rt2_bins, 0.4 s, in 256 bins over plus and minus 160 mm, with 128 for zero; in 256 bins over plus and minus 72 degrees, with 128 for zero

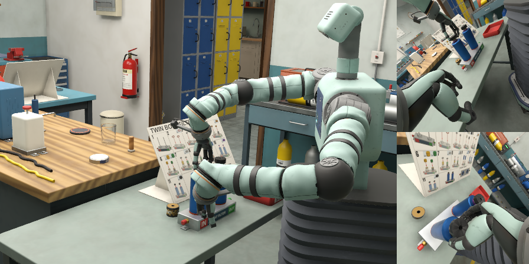R 447 41 200, 11 23 -97, -41 -87 -25, 44, tips 12 11 104, 17 67 105, 4 68 105. L 378 340 148, -16 -10 -98, -50 87 -1, 21, tips 14 -16 90, 14 -63 92, 5 -36 62. Base. Camera 243 1534 722, 14 -96 -26, -99 -15 4

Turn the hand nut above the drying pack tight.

0 128 128 127 128 128 124 191 129 136 128 128 122 128 128 123 128 128 128 128 128 128 128 188 128 128 128 128 128 128 128 128 128 128 128 128
